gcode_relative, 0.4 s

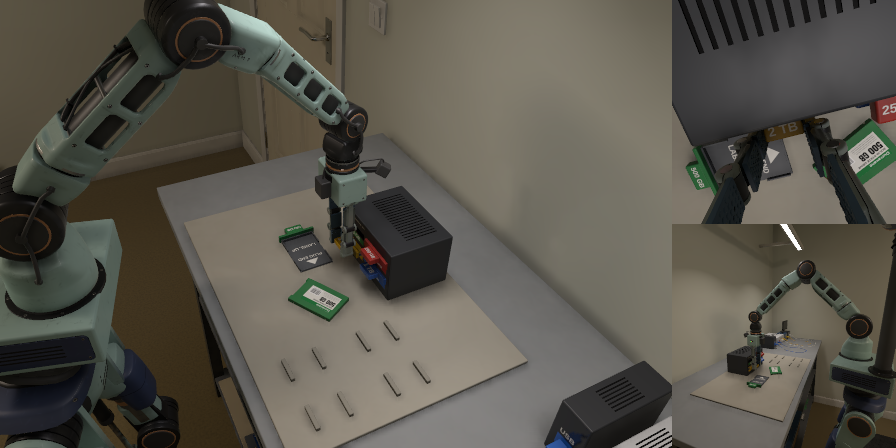R 527 165 74, 0 0 -100, 27 -96 0, 39. Base. Camera 341 -728 846, 15 77 -62, 98 -19 1

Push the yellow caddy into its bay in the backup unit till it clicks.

G91 G1 X17.7 Y5.1 Z0.2 A0.0 B0.0 C0.0 S29.9
M100 (base) -0.4 -0.1 0.0
